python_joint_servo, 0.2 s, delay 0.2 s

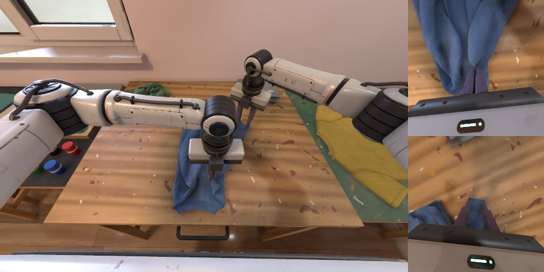R joints 82 21 -86 63 -103 87 76, 598 -161 852, 7 -5 -100, -55 -83 0, 34. L joints 82 10 -92 105 82 -89 -85, 349 -25 858, 0 0 -100, 0 -100 0, 4. Torso joints 342. Base. Camera 146 1 1306, 63 1 -77, 1 -100 0
right.servo_j([1.424, 0.369, -1.493, 1.105, -1.790, 1.511, 1.321])
right.gripper.move(0.034)
left.servo_j([1.438, 0.175, -1.603, 1.827, 1.433, -1.551, -1.481])
left.gripper.move(0.004)
torso.move(0.342)
base.move(0.000, 0.000, 0.000)

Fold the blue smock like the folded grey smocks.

right.servo_j([1.398, 0.364, -1.502, 1.092, -1.802, 1.482, 1.314])
right.gripper.move(0.030)
left.gripper.move(0.006)
